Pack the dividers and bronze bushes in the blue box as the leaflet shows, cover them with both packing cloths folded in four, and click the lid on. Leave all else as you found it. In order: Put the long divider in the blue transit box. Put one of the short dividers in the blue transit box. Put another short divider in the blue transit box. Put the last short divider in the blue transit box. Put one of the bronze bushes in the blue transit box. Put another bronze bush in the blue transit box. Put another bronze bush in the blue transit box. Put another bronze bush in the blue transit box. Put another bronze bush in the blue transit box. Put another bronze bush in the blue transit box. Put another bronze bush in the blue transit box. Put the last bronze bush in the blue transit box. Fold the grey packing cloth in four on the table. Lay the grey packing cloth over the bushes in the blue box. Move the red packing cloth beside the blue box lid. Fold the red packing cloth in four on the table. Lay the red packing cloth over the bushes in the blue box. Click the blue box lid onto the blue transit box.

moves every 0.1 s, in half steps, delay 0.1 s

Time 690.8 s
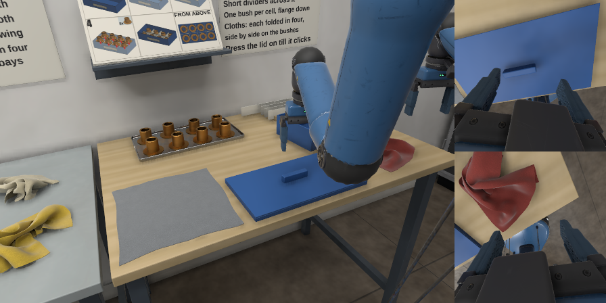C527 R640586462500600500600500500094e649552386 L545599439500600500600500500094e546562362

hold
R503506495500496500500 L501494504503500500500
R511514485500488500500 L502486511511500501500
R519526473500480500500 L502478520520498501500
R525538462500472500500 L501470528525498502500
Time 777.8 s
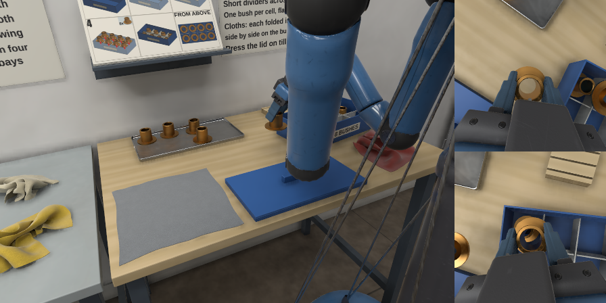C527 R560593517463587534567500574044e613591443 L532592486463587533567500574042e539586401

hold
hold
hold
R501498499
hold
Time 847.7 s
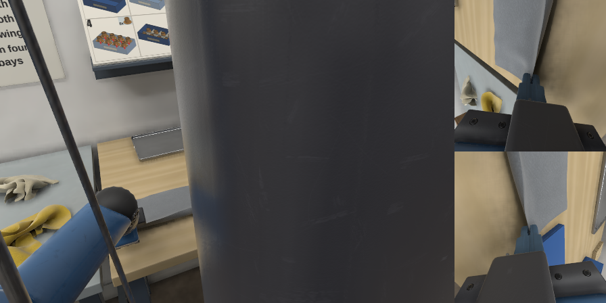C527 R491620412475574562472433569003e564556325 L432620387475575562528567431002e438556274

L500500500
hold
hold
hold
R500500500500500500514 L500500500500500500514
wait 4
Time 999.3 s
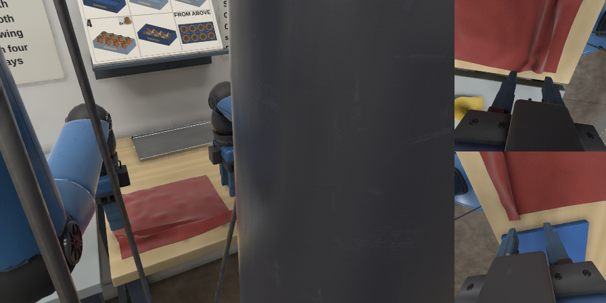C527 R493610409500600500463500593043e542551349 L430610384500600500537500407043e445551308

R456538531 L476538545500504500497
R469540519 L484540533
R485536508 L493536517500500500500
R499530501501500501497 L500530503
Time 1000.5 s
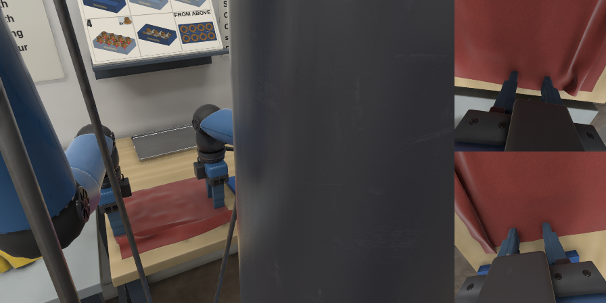C527 R484623416500600500464500593040e536550357 L426623393500600500536500407040e443550317

hold
hold
hold
hold
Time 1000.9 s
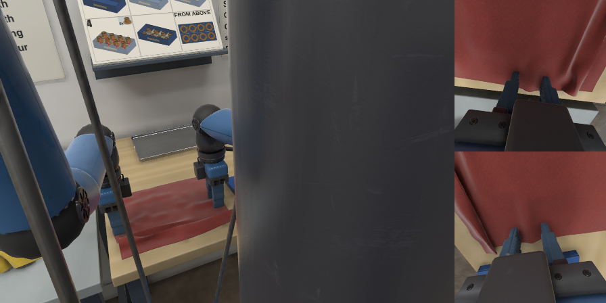C527 R484623416500600500464500593036e536550357 L426623393500600500536500407036e443550317

R500506500499500501494 L500504500500500500494
hold
hold
hold
R501506499499500499495 L500504500499500499495
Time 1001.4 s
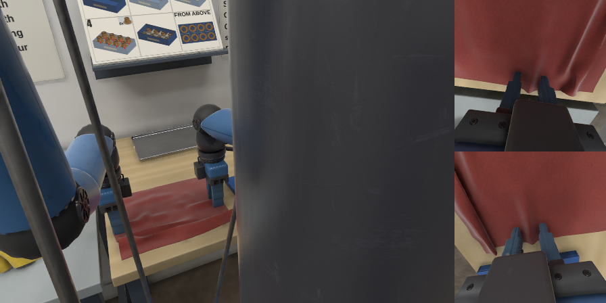C527 R484623416500600500464500593030e536550357 L426623393500600500536500407030e443550317

hold
L500504500500500500500
R501506499500500500495 L500504500500500500495
hold
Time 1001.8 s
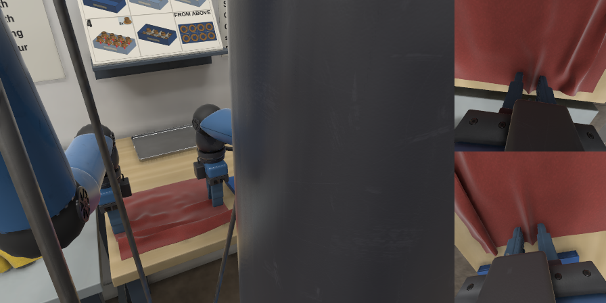C527 R484623416500600500464500593021e536550357 L426623393500600500536500407020e443550317

hold
R501506499499500499494 L499504499500500500494
hold
hold
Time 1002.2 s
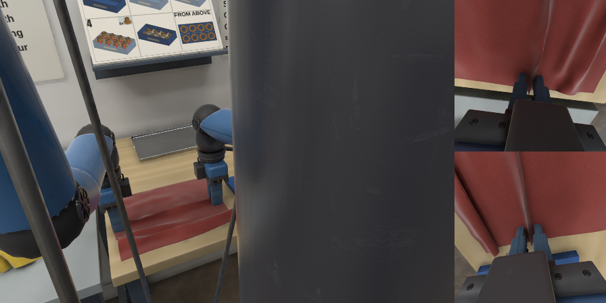C527 R484623416500600500464500593015e536550357 L426623393500600500536500407014e443550317

hold
R501506499500500500495 L500504500500500500496
hold
hold
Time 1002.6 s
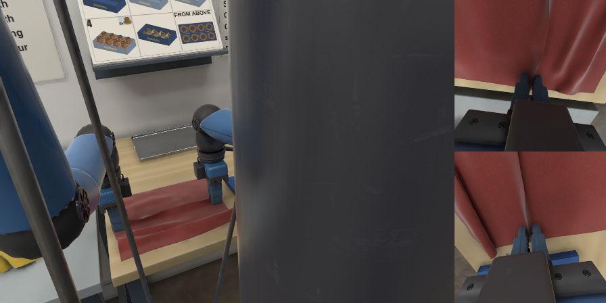C527 R484623416500600500464500593010e536550357 L426623394500600500536500407011e443550317

R501506499497500500497 L500504500499500499496
hold
R501506499500500500503 L500504500500500500503
R501506499500500500495 L500504500500500500495
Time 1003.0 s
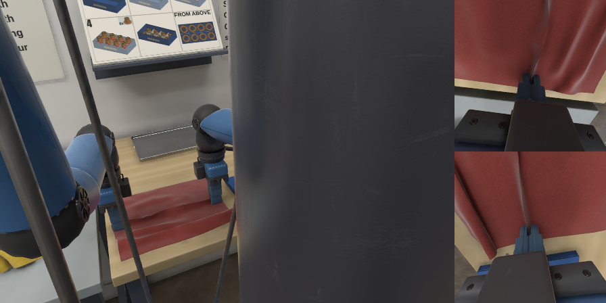C527 R484623416500600500464500593004e536550357 L426623393500600500536500407004e443550317

hold
hold
hold
hold
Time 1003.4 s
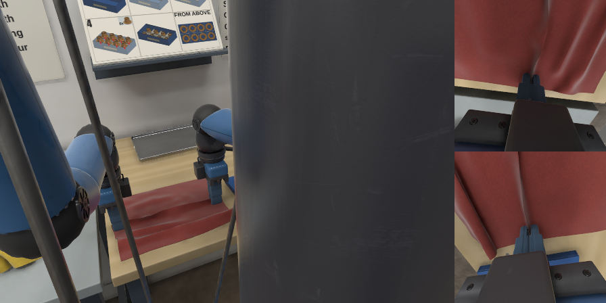C527 R484623416500600500464500593003e536550357 L426623393500600500536500407002e443550317

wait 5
R501498499 L500498500
R501490499 L500490500
R500480500 L500478500
R500470500 L500470500
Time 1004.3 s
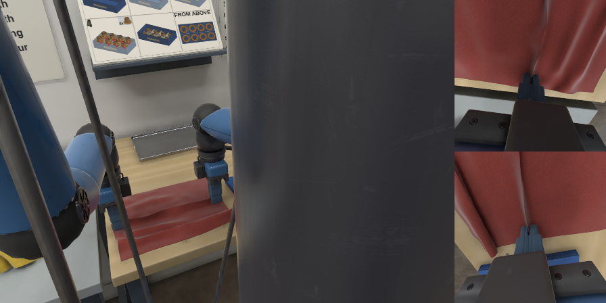C527 R484622416500600500464500593003e536550356 L425622394500600500536500407002e443550317

R501462499 L500462500
R500456500 L500456497
R500452500 L500454497
R500454500 L500454500
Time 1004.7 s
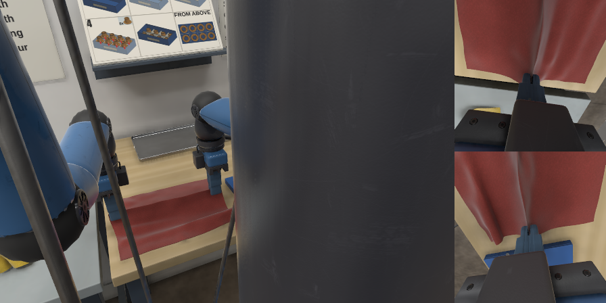C527 R484613416500600500464500593003e537550356 L426613393500600500536500407002e444550316

R500454503 L500454503
R500454503 L500454506
R501456501500502500500 L501454507499502501500
R501456501500504500500 L501456510500504500500
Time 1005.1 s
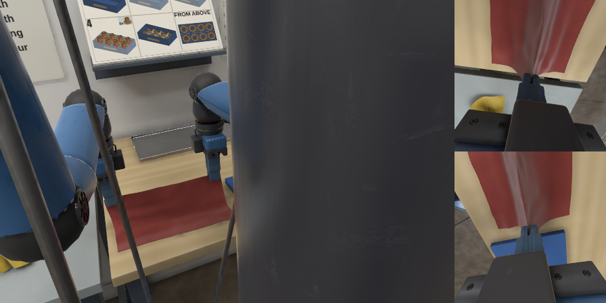C527 R484602416500600500464500593003e537550356 L425602394500600500535500406002e443550317

R503454503499506499500 L501456513500506500500
R504456504499506499500 L499456514500506500500
R507462502500506500500 L500460521500506500500
R510468496500508500500 L503466527499508499500
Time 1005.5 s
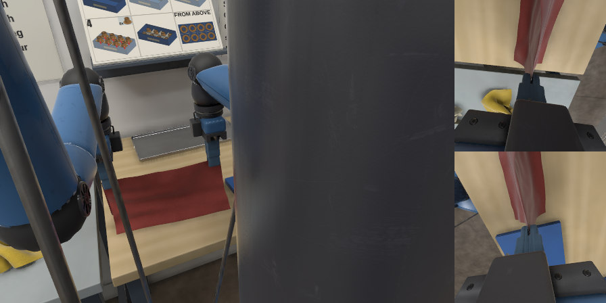C527 R485592417500600500468500595003e536550357 L425593397500600500531500405002e442549322

R516478491500518500500 L508476533500518500500
R521488487500530500500 L512488540500530500500
R525496483500534500500 L514496546500534500500
R525498483500534500500 L518498551500534500500
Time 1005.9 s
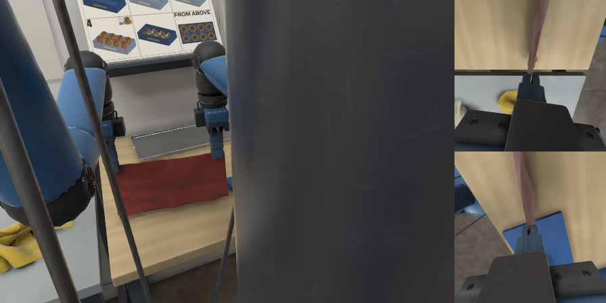C527 R489588414500600500485500599003e539550354 L427588405500600499515499401002e442547330

R524500482499534499500 L522500552500534500500
R521500479499534499500 L524500554500534500500
R518500478500534500500 L527500554501536499500
R517500480500536500500 L528498553501534499500
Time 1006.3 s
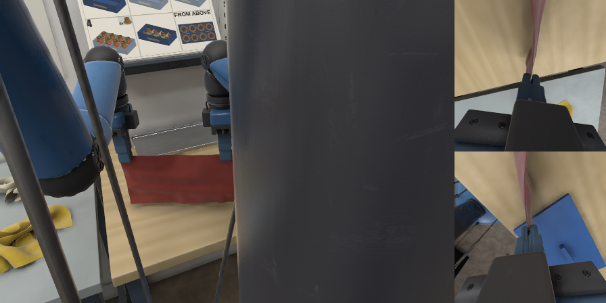C527 R494588410500600500511500599003e542551350 L432589417500600499488499401002e442543341

R515500481500536500500 L529498551501534501500
R512500481500534500500 L532498552501534501500
R510500481500532500500 L537498550501534499500
R507498483500534500500 L537500550501534499500
